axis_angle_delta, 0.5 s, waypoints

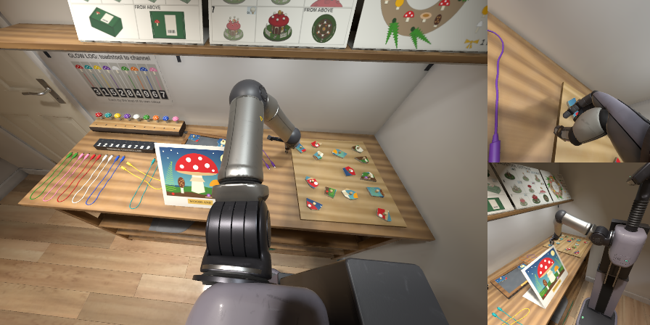R -118 -644 76, 0 1 -100, -45 -89 -1, 9, tips 13 24 105, 13 55 105, 5 36 62, -8 34 55. Base. Head -85 52. Camera 55 -78 682, 5 -61 -79, -100 -9 0

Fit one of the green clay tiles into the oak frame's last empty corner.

position: 0.0 0.0 0.0; gripper: 0.9; thumb: 0.0 0.0 0.0; index: 0.0 0.0 0.0; middle: 0.0 0.0 0.0; ring: 0.0 0.0 0.0
base: -12.6 1.9 0.2
